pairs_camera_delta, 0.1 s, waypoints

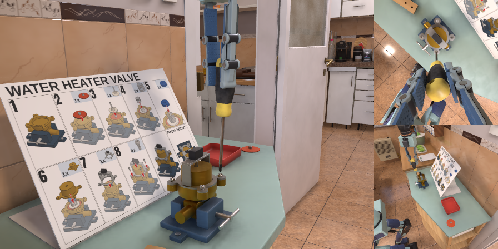R 56 -85 543, 2 97 23, -46 -19 86, 33. Base. Camera 1157, -3 -97 -23

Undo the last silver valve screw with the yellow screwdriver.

position x=-2 y=+0 z=+0 rotation rx=+1.2 ry=+41.3 rz=+9.8 grip=-9 | base forward=+0 left=+0 turn_left=+0.0
